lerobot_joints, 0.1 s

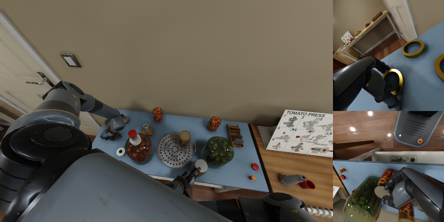R joints 34 21 -115 102 -8 -106 -38, 300 -62 145, 92 -39 -11, -10 4 -99, 15, tips 17 31 123, 25 63 124, 6 62 124, -13 40 67. L joints 44 64 -113 63 -109 49 -28, 297 551 16, 1 0 -100, 47 -88 0, 90, tips 17 7 124, 28 -99 126, 6 -100 124, -13 -40 66. Torso joints 848. Base. Head 25 53. Camera 117 31 834, 55 25 -80, 42 -91 0
{"right_j1.pos": 33.5, "right_j2.pos": 20.7, "right_j3.pos": -115.5, "right_j4.pos": 101.9, "right_j5.pos": -8.0, "right_j6.pos": -106.1, "right_j7.pos": -37.9, "right_grip.pos": 16, "right_thumb_x.pos": 16.8, "right_thumb_y.pos": 31.0, "right_thumb_z.pos": 123.4, "right_index_x.pos": 25.0, "right_index_y.pos": 62.9, "right_index_z.pos": 124.3, "right_middle_x.pos": 5.6, "right_middle_y.pos": 62.4, "right_middle_z.pos": 124.5, "right_ring_x.pos": -13.1, "right_ring_y.pos": 40.3, "right_ring_z.pos": 66.7, "left_j1.pos": 44.2, "left_j2.pos": 64.2, "left_j3.pos": -113.1, "left_j4.pos": 63.1, "left_j5.pos": -108.9, "left_j6.pos": 49.1, "left_j7.pos": -28.0, "left_grip.pos": 93, "left_thumb_x.pos": 17.1, "left_thumb_y.pos": 6.8, "left_thumb_z.pos": 123.7, "left_index_x.pos": 28.3, "left_index_y.pos": -98.6, "left_index_z.pos": 125.8, "left_middle_x.pos": 5.6, "left_middle_y.pos": -99.9, "left_middle_z.pos": 124.4, "left_ring_x.pos": -13.1, "left_ring_y.pos": -40.2, "left_ring_z.pos": 66.3, "t1.pos": 847.6, "forward.pos": 0.0, "left.pos": 0.0, "turn_left.pos": 0.0, "pan.pos": 24.9, "tilt.pos": 53.0}

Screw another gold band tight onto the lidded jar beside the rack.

{"right_j1.pos": 33.4, "right_j2.pos": 20.4, "right_j3.pos": -115.5, "right_j4.pos": 101.9, "right_j5.pos": -8.0, "right_j6.pos": -106.5, "right_j7.pos": -37.9, "right_grip.pos": 21, "right_thumb_x.pos": 16.8, "right_thumb_y.pos": 28.0, "right_thumb_z.pos": 123.4, "right_index_x.pos": 25.0, "right_index_y.pos": 65.9, "right_index_z.pos": 124.3, "right_middle_x.pos": 5.6, "right_middle_y.pos": 66.4, "right_middle_z.pos": 124.5, "right_ring_x.pos": -13.3, "right_ring_y.pos": 40.3, "right_ring_z.pos": 66.8, "left_j1.pos": 44.1, "left_j2.pos": 64.2, "left_j3.pos": -113.1, "left_j4.pos": 63.0, "left_j5.pos": -108.7, "left_j6.pos": 48.8, "left_j7.pos": -28.1, "left_grip.pos": 89, "left_thumb_x.pos": 17.1, "left_thumb_y.pos": 3.8, "left_thumb_z.pos": 123.7, "left_index_x.pos": 28.3, "left_index_y.pos": -100.6, "left_index_z.pos": 123.8, "left_middle_x.pos": 5.6, "left_middle_y.pos": -95.9, "left_middle_z.pos": 124.4, "left_ring_x.pos": -13.3, "left_ring_y.pos": -40.5, "left_ring_z.pos": 66.2, "t1.pos": 847.5, "forward.pos": 0.1, "left.pos": 0.0, "turn_left.pos": 0.0, "pan.pos": 24.9, "tilt.pos": 53.0}
